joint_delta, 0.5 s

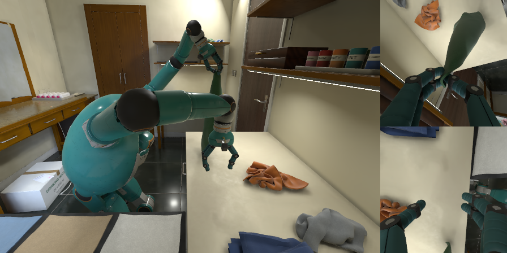R joints 139 73 -104 102 -65 81 45, 504 -214 977, 0 0 -100, -99 -11 0, 69, tips 0 -44 145, 12 43 147, -12 42 147. L joints 161 65 -82 88 100 -107 21, 507 174 1296, 55 13 -83, -72 58 -39, 0, tips 0 6 146, 12 -6 147, -12 -4 147. Torso joints 397. Base. Camera 432 -778 1347, -6 93 -36, 100 7 1

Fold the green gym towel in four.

R500500500500500500500501t500500500i500500500m500500500 L500501500502500501500500t500470479i500525485m500523486 B500500500
